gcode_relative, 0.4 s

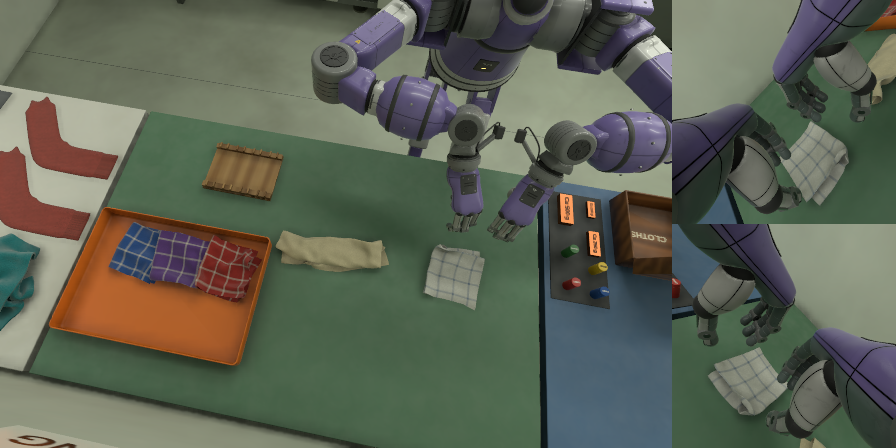R 503 -45 177, 1 0 -100, 94 35 0, 35, tips 15 22 124, 21 72 125, 4 72 126, -12 72 122. L 503 48 178, 0 0 -100, -93 36 0, 35, tips 15 -22 124, 21 -71 125, 4 -72 125, -13 -72 121. Base. Camera 905 -272 971, -37 -5 -93, -19 98 2

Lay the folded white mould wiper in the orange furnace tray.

T1 G91 G1 X2.1 Y0.4 Z-9.0 A0.4 B-0.3 C0.0 S49.8
T1 M100 (thumb) -0.1 -8.8 0.0
T1 M100 (index) 0.0 8.1 0.0
T1 M100 (middle) 0.0 8.9 0.0
T1 M100 (ring) 0.0 9.0 0.0
T2 G91 G1 X1.5 Y0.8 Z-8.9 A-0.3 B-0.4 C0.0 S49.6
T2 M100 (thumb) -0.1 9.2 0.0
T2 M100 (index) 0.0 -8.9 0.0
T2 M100 (middle) 0.0 -8.9 0.0
T2 M100 (ring) 0.0 -9.0 0.0
M100 (base) 0.1 -0.5 0.0
